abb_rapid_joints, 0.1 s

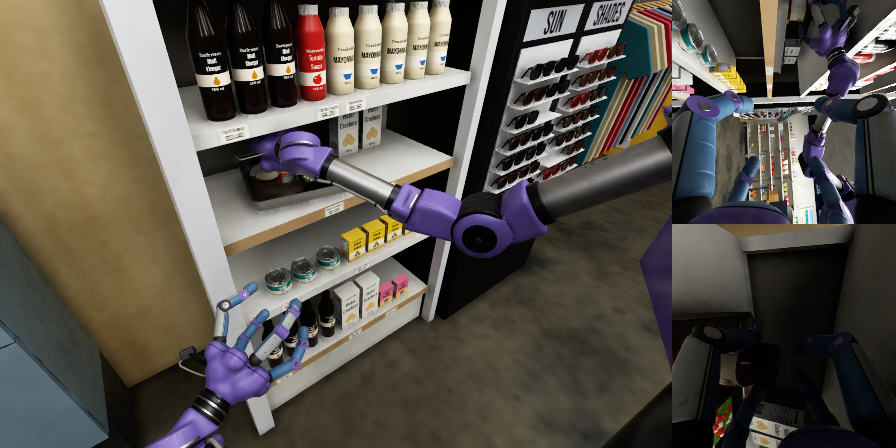R joints 42 -3 63 -38 -51 107, 929 -367 1073, 83 -50 -24, -22 -69 68, 65, tips 0 -55 179, 29 0 172, 0 29 172, -53 6 178. L joints 34 1 37 -120 114 -101, 640 2 901, 0 -99 14, 71 10 70, 120, tips 0 70 179, 70 0 179, 0 -69 178, -70 0 179. Camera 317 336 1446, 38 -71 -59, -89 -46 -2
T_ROB_R: MoveAbsJ [42.2,-2.5,63.2,-37.7,-50.6,107.1], vmax, fine, tool0;
T_ROB_R: g_MoveTo 64.7;
T_ROB_R: Set_thumb [0.0,-54.8,179.0];
T_ROB_R: Set_index [29.2,0.0,171.9];
T_ROB_R: Set_middle [-0.3,29.5,171.7];
T_ROB_R: Set_ring [-53.2,5.9,178.4];
T_ROB_L: MoveAbsJ [33.6,0.6,37.4,-119.5,113.9,-101.2], vmax, fine, tool0;
T_ROB_L: g_MoveTo 119.5;
T_ROB_L: Set_thumb [0.0,69.9,178.6];
T_ROB_L: Set_index [69.7,0.1,178.7];
T_ROB_L: Set_middle [-0.3,-69.2,178.5];
T_ROB_L: Set_ring [-70.1,0.0,178.8];

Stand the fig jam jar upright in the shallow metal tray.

T_ROB_R: MoveAbsJ [42.2,-2.7,62.9,-38.6,-50.8,108.1], vmax, fine, tool0;
T_ROB_R: g_MoveTo 50.0;
T_ROB_R: Set_thumb [0.0,-35.8,173.0];
T_ROB_R: Set_index [29.5,0.0,172.0];
T_ROB_R: Set_middle [-0.3,30.4,171.7];
T_ROB_R: Set_ring [-30.2,-11.1,170.4];
T_ROB_L: MoveAbsJ [33.6,0.6,37.5,-119.6,113.9,-101.2], vmax, fine, tool0;
T_ROB_L: Set_thumb [0.0,70.4,178.5];
T_ROB_L: Set_index [69.8,0.0,178.6];
T_ROB_L: Set_middle [-0.2,-69.3,178.4];
